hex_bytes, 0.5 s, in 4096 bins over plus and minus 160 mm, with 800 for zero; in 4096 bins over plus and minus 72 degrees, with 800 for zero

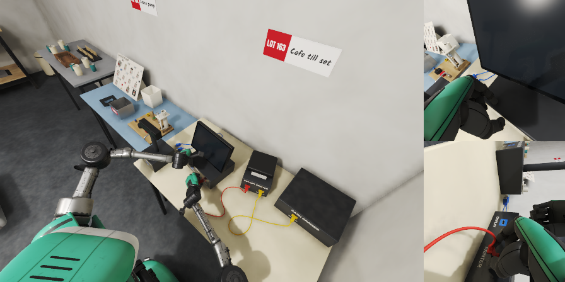R -46 917 532, 51 69 50, -68 -2 73, 4, tips 17 33 123, 16 59 124, 7 46 63, -10 43 56, -22 41 51. L -90 864 625, 25 97 8, 19 3 -98, 15, tips 15 -26 125, 16 -69 126, 6 -43 74, -10 -40 66, -22 -39 59. Base. Camera 963, 2 74 68, 100 -2 0

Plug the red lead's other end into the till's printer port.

79A7EF856800800800FEC7F27FC7FD8027F67F48008008008008008008008008007E2815803800800800D618008008007FC80D7FC800800800800800800800800800800800800
